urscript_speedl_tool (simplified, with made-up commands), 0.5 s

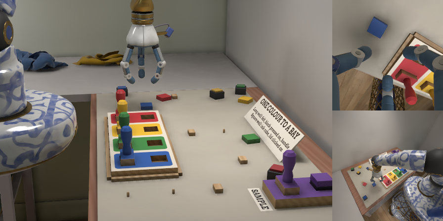R -66 387 1386, -2 100 0, 12 0 -99, 52, tips 0 -34 147, 29 17 147, -29 17 146. Base. Camera 507, 0 33 94, 100 0 0

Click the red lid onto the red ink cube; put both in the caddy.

speedl(in_tool([0.106, -0.168, 0.087, 0.00, 0.00, 0.10]), a=5)
rq_move(161)
set_thumb([0.000, 0.000, 0.000])
set_index([0.000, 0.000, 0.000])
set_middle([0.000, 0.000, 0.000])
set_base([0.000, 0.000, 0.000])
